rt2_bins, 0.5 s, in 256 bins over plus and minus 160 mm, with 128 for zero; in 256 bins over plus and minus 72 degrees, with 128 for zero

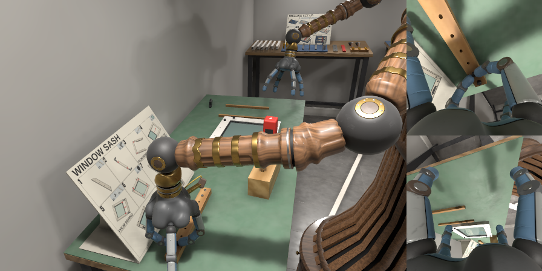R 417 -483 79, 12 32 -94, -42 87 25, 195, tips 0 -109 179, 110 0 179, 0 110 179, -110 0 179. L 685 596 20, 0 0 -100, -97 -25 0, 8, tips 0 14 162, 146 0 158, 0 -14 162, -146 0 158. Base. Camera 442 1147 653, 23 -86 -46, -97 -23 -6

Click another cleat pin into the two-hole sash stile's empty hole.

0 128 128 128 128 128 128 0 128 128 128 128 128 128 128 128 128 128 128 128 128 128 142 128 128 128 255 128 127 127 117 128 136 128 131 127 139 128 136 128 128 128
